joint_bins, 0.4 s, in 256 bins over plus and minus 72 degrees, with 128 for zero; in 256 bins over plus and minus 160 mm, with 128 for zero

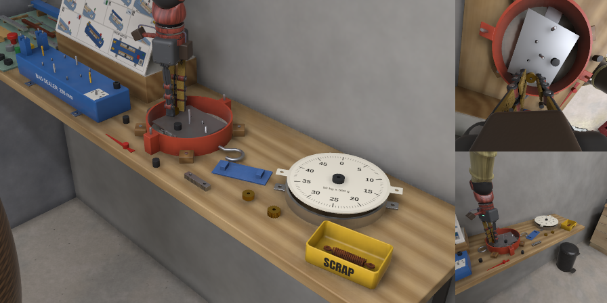R joints 3 36 31 72 1 41 71, 689 -32 53, -1 1 -100, -96 -27 1, 22. Torso joints 313. Camera -236 -845 723, 68 48 -55, 58 -82 0

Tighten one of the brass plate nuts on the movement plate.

128 128 128 128 129 127 211 34 128
